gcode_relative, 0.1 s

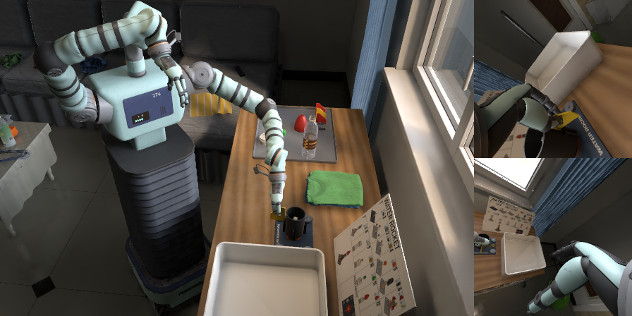R 405 -10 643, 0 0 -100, 100 0 0, 81, tips 13 -10 103, 18 89 104, 3 90 105. L 557 256 136, 9 4 -99, -83 56 -5, 0, tips 11 -32 104, 17 -43 104, 4 -46 105. Base. Camera 1364 -400 1242, -66 40 -63, 54 84 -2

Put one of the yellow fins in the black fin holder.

T2 G91 G1 X1.3 Y0.7 Z-1.1 A-0.1 B1.3 C1.1 S0.0
